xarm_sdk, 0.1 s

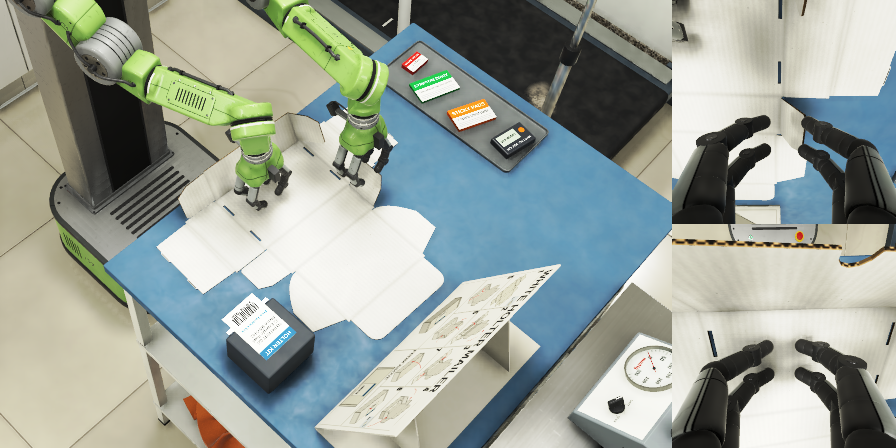R 510 -53 20, 1 12 -99, 4 99 12, 23, tips 18 -19 146, 18 20 147, -18 20 147, -18 -20 147. L 640 94 80, 11 0 -99, 5 100 1, 33, tips 18 27 146, 18 -23 146, -18 -23 146, -18 25 146. Base. Camera 1257 -805 1581, -32 43 -84, 73 68 7
right.set_servo_cartesian([509.8, -53.1, 19.5, 173.2, 0.6, 177.6])
right.set_gripper_position(156)
right.move_thumb(18.3, -18.8, 146.2)
right.move_index(18.4, 20.3, 146.6)
right.move_middle(-18.4, 20.1, 146.5)
right.move_ring(-18.4, -19.7, 146.6)
left.set_servo_cartesian([640.1, 94.4, 79.7, 179.7, 6.2, 177.3])
left.set_gripper_position(226)
left.move_thumb(18.2, 26.6, 145.8)
left.move_index(18.4, -22.9, 145.6)
left.move_middle(-18.4, -22.7, 145.6)
left.move_ring(-18.4, 25.0, 145.8)
base.move(0.0, 0.0, 0.0)

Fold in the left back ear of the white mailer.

right.set_servo_cartesian([506.1, -53.4, 0.2, 172.2, -0.2, 177.8])
right.set_gripper_position(218)
right.move_thumb(18.2, -27.5, 149.3)
right.move_index(18.4, 20.7, 147.2)
right.move_middle(-18.4, 20.2, 146.5)
right.move_ring(-18.4, -30.5, 150.2)
left.set_servo_cartesian([641.0, 92.7, 74.0, 180.1, 5.9, 177.4])
left.set_gripper_position(240)
left.move_thumb(18.2, 25.8, 146.7)
left.move_index(18.4, -25.0, 146.2)
left.move_middle(-18.4, -24.8, 146.2)
left.move_ring(-18.4, 25.2, 146.5)
base.move(0.1, 0.1, 0.0)
